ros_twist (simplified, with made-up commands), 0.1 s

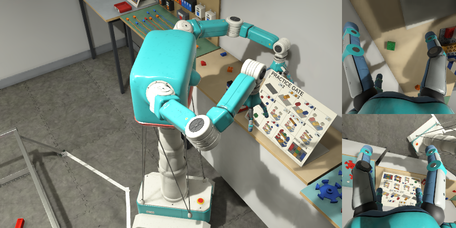R 383 -293 408, -1 0 -100, -15 99 0, 126, tips 0 -73 123, 72 0 123, 0 72 123, -72 0 123. L 550 316 141, 0 -1 -100, -38 -92 1, 126, tips 0 72 123, 91 0 112, 0 -72 123, -93 0 111. Base. Camera 315 -1362 1375, -16 72 -67, 98 17 -5

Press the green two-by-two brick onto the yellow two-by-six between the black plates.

right_twist: {linear: {x: 0.000, y: 0.000, z: 0.000}, angular: {x: 0.00, y: 0.00, z: 0.00}}
right_gripper: {position: 0.126}
right_thumb: {thumb_x: 0.000, thumb_y: 0.000, thumb_z: 0.000}
right_index: {index_x: 0.000, index_y: 0.000, index_z: 0.000}
right_middle: {middle_x: 0.000, middle_y: 0.000, middle_z: 0.000}
right_ring: {ring_x: 0.000, ring_y: 0.000, ring_z: 0.000}
left_twist: {linear: {x: 0.006, y: 0.007, z: -0.013}, angular: {x: 0.00, y: 0.01, z: -0.13}}
left_gripper: {position: 0.124}
left_thumb: {thumb_x: 0.000, thumb_y: -0.067, thumb_z: 0.000}
left_index: {index_x: 0.000, index_y: 0.000, index_z: 0.000}
left_middle: {middle_x: 0.000, middle_y: 0.052, middle_z: 0.001}
left_ring: {ring_x: 0.000, ring_y: 0.000, ring_z: 0.000}
cmd_vel: {linear: {x: 0.000, y: 0.000}, angular: {z: 0.00}}
